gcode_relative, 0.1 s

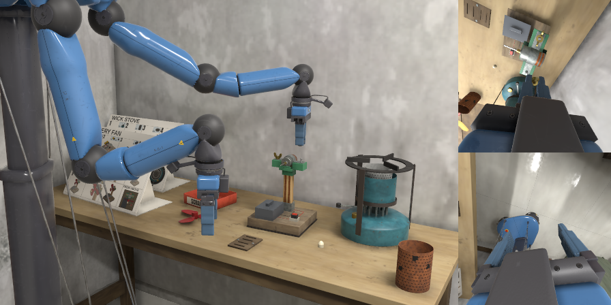R 445 -293 210, 0 0 -100, 0 -100 0, 94. L 709 283 284, 1 0 -100, 29 96 0, 13. Base. Camera 541 -1464 666, -4 97 -24, 100 4 0

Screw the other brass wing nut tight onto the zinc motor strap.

T2 G91 G1 X1.5 Y-6.0 Z-6.1 A-0.3 B-0.1 C2.4 S0.4
